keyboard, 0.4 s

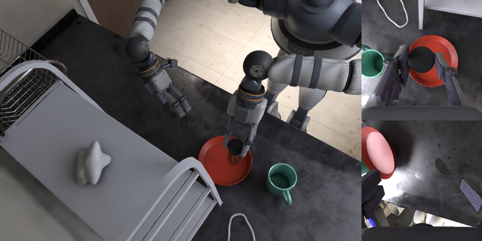R -138 829 496, 33 88 -35, -59 48 64, 120. L 43 760 326, -24 86 -45, -89 0 46, 41. Camera 1709, -13 87 47, 99 14 0

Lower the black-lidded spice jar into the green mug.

L> d81 r19 s38 x11
